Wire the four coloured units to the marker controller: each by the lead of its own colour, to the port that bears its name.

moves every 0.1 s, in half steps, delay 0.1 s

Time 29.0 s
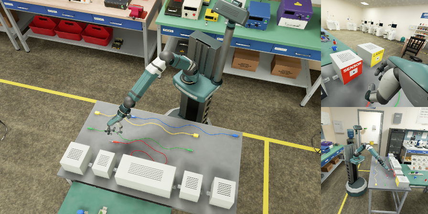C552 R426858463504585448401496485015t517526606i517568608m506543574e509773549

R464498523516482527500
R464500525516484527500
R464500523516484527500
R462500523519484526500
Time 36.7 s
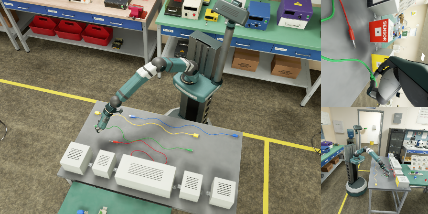C552 R397861479434573518489514402003t518533607i519558608m506546562e498785548

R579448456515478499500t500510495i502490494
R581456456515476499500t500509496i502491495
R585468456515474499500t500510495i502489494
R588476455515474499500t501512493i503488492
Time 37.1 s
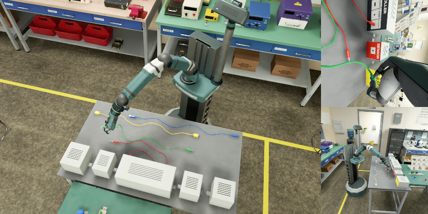C552 R413849470431571514506524403003t518533607i518558608m506545562e507776547

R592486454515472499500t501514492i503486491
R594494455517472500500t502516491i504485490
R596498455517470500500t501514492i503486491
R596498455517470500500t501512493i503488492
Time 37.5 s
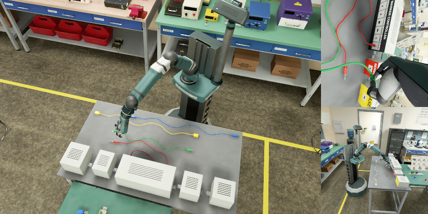C552 R433846460429570507526535410003t518533607i518558608m506545562e516772545

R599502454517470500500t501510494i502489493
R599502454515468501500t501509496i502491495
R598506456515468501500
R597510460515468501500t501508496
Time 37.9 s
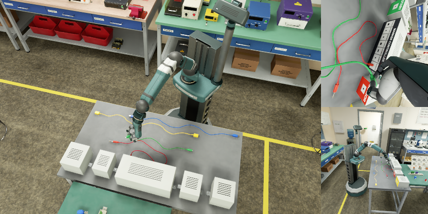C552 R454846450428569498545546424003t518533607i518558608m506545562e523770542

R594520461515470501500
R594528463515470501500
R590538466512470502500
R587544469512470502500i501492495
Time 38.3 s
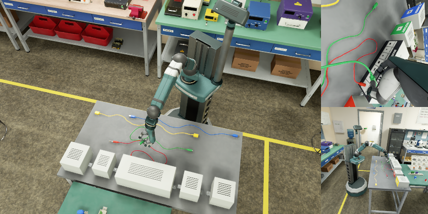C552 R474850442428569489561554442003t518533607i519558608m506545562e529770538

R582550472512472502500
R576554470510474501500
R570556469510476501500
R566556468508478501500
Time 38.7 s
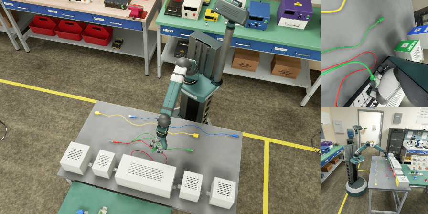C552 R492861435430569480570560461003t518533607i518558608m506545562e534774532

R558552467508480501500i502491494
R551546465508482503500i502492495
R544542460506484502500
R537534462504486501500t501510495i502490494
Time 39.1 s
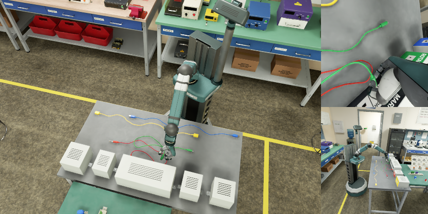C552 R504872428433569474574563476003t518533607i519558608m506545562e537782524

R521520476502492501500t501511494i502488493
Ri501489493
Rt500508496i499491495
R502500501i500492495
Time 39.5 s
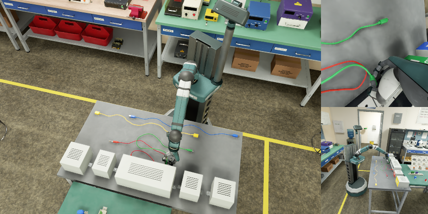C552 R509877422434569471575563482003t518534606i521557608m506545562e539787520

Ri502492495
hold
hold
hold
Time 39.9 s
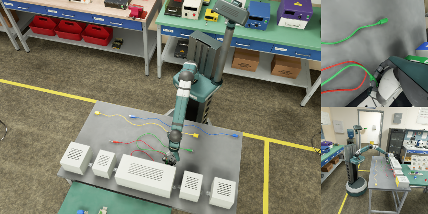C552 R509877422434569471575563482003t517533607i519558608m506545562e539787520

R498496495
R493494489498504499500
R492494487496506499500
R492492487496504499500
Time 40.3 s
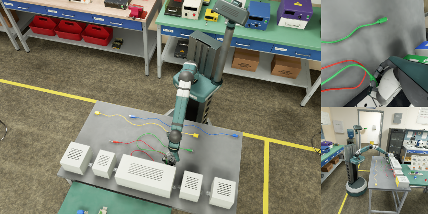C552 R509876421434570471575563481003t517533607i519558608m506545562e539788519

hold
hold
R500500500
hold
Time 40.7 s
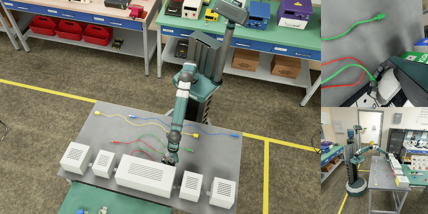C552 R508875419434569471575563478003t517533607i519558608m506545562e538789519

hold
R498500495
R497498490500500500500
R496500488
R498500489
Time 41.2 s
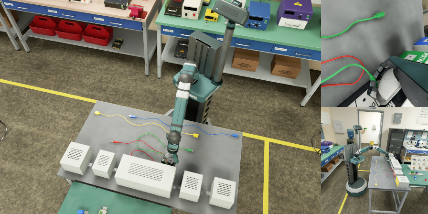C552 R507875418434569471575563478003t517533607i519558608m506545562e538791518

R498498493t502509496i501491495
Rt502510495i502489494
R499500497t502512493i502488493
Rt500509495i500492495
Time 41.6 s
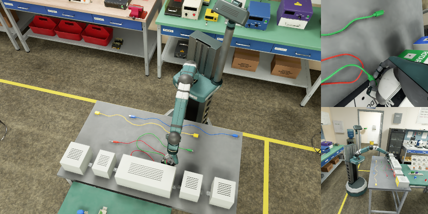C552 R507875417434569471575563478003t519533607i521557608m506545562e538792517

Rt500508495
Rt500509495
Ri501495498
Rt500505498i501495499
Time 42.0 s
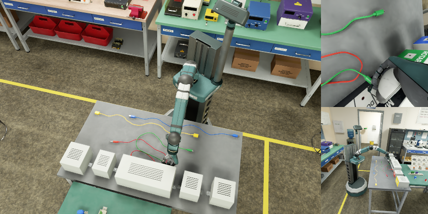C552 R507875417434569471575563478000t519539603i520551604m506545562e538792517

Rt499493503i498511503m500499512
Rt498485503i497519503
hold
Rt499491501
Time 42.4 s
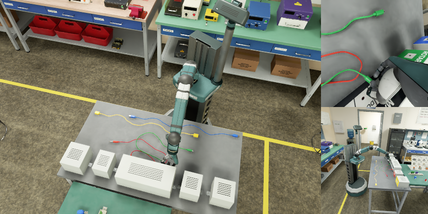C552 R507875417434569471575563478009t517530606i518564608m506543573e538792517

Rt500497500
hold
hold
R499502504490496505500
R500504506478490509500
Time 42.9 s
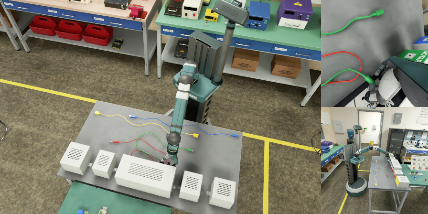C552 R507875416434569470575563478017t517525607i517570608m506544574e538792517

R502504511473488512500
R503504510473490512500
R502502505483494507500
R501500503
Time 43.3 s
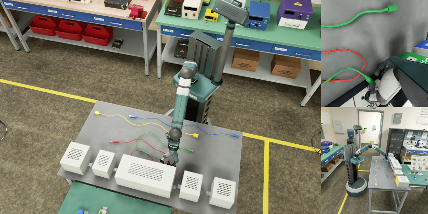C552 R507876418431556454571564471017t517525607i517570608m506544574e539784522

hold
R500500500500500500500
hold
R498500499
R496504499
R492508497
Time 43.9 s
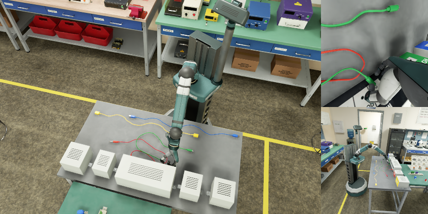C552 R507876418431555453571564471017t517525607i517570608m506544574e539783523

R491508497
R489508496500502500500
R489508496
R491508497
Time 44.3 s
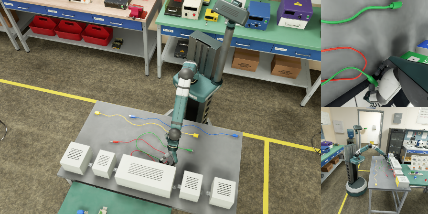C552 R505877417431555453571564471017t517525607i517570608m506544574e538784522

R494504500
hold
hold
R500500500
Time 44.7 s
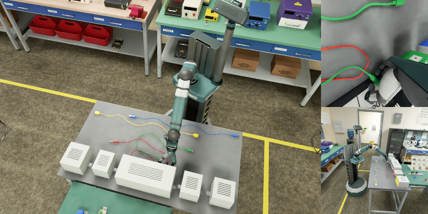C552 R504878417431555454571564470017t517525607i517570608m506544574e538785521

Rt500505500i500495500
hold
Ri501495500
Ri501495500
Rt500501500i500495500
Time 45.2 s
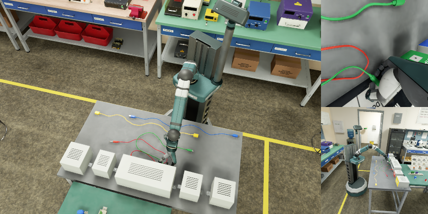C552 R504878417431555454571564470011t517529607i517565608m506544574e538785521

Rt500502500i500495500
Rt500503500i500495500
Rt501504500i501494500
Ri501494500
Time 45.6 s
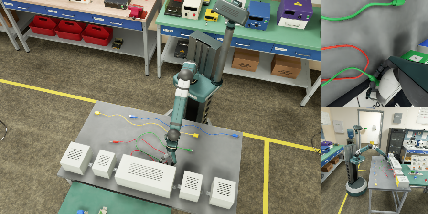C552 R504878417431555454571564470005t517531607i518559608m506544574e538785521

Rt500500499i500499499
Rt500502498i500497497m500500498
Rm500500497
Rt501504498i501496498m500500497
